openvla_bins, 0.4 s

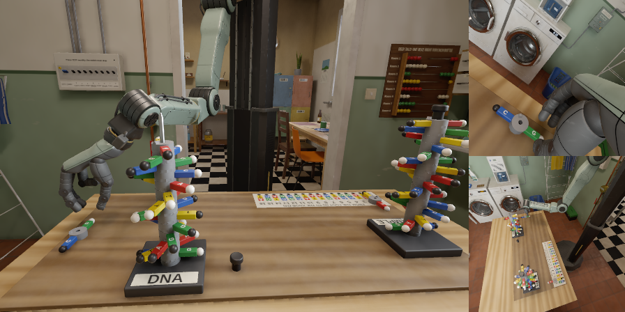R -350 114 569, -6 96 26, -100 -4 -8, 30, tips 19 32 148, 31 80 149, 8 81 150, -13 48 80. Base. Camera 342, 1 -96 -26

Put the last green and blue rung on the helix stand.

117 146 135 129 133 129 65 128 128 128 128 128 128 128 128 128 128 128 128 128 128 128
